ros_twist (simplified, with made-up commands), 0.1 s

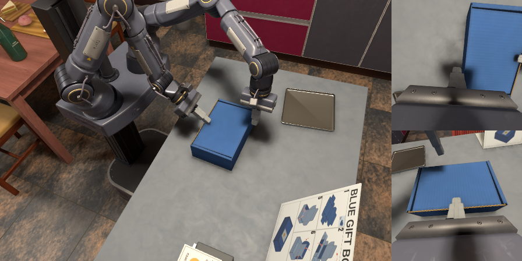R 461 -13 937, 76 4 -64, 5 -100 0, 0. L 632 39 964, 2 -18 -98, -100 -4 -2, 0. Base. Camera 830 -576 1759, -37 48 -79, 86 50 -10

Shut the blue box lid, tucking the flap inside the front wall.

right_twist: {linear: {x: 0.000, y: 0.000, z: 0.000}, angular: {x: 0.00, y: 0.00, z: 0.00}}
right_gripper: {position: 0.000}
left_twist: {linear: {x: 0.000, y: -0.001, z: 0.009}, angular: {x: 0.00, y: 0.00, z: 0.00}}
left_gripper: {position: 0.000}
cmd_vel: {linear: {x: 0.000, y: 0.000}, angular: {z: 0.00}}
